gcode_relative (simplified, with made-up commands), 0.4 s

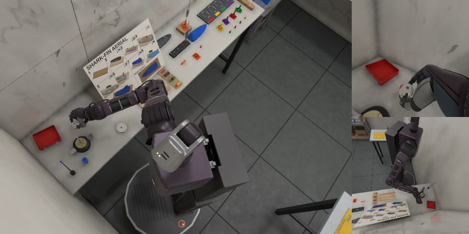R 400 -378 80, 35 25 -90, 58 -81 0, 21, tips 13 16 104, 13 61 105, 5 38 53, -8 35 47, -18 35 43. Base. Camera 206 175 1389, -20 -34 -92, -96 25 12

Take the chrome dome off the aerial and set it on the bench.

G91 G1 X-0.1 Y-5.4 Z-51.6 A0.3 B0.0 C0.6 S5.6
